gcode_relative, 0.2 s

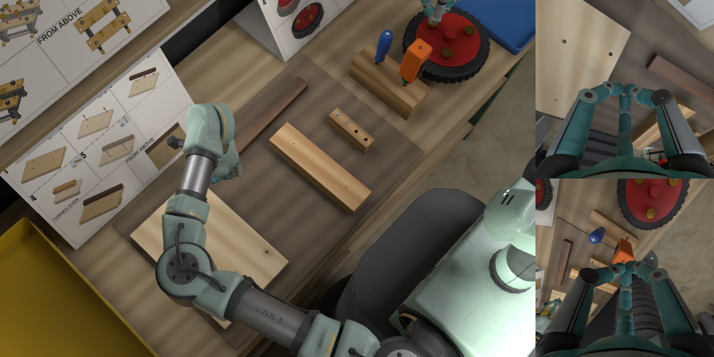R 439 -389 309, 0 0 -100, -100 -4 0, 0, tips 0 -7 146, 8 4 148, -5 5 147. L 566 114 107, 0 0 -100, 86 -50 0, 2, tips 0 8 146, 9 -5 146, -8 -4 146. Base. Camera 139 399 1345, 26 -26 -93, -72 -70 0

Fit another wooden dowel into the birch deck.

T2 G91 G1 X7.3 Y17.3 Z-15.7 A0.0 B0.0 C0.0 S0.5
